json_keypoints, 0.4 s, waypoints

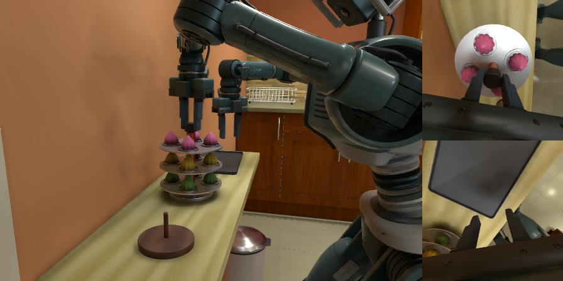R 392 -236 982, -1 1 -100, -70 -71 0, 46. L 448 2 1048, 2 -1 -100, -94 34 -2, 30. Base. Camera 188 800 1188, 24 -95 -21, -97 -25 1
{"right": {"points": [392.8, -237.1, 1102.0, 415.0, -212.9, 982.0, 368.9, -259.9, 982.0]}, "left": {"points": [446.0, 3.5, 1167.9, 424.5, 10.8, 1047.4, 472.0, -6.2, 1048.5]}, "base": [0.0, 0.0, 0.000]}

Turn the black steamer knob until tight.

{"right": {"points": [392.7, -236.9, 1102.1, 414.6, -212.8, 982.1, 369.3, -259.5, 982.1]}, "left": {"points": [446.9, 3.7, 1164.9, 439.4, 22.7, 1044.5, 457.0, -18.2, 1045.2]}}
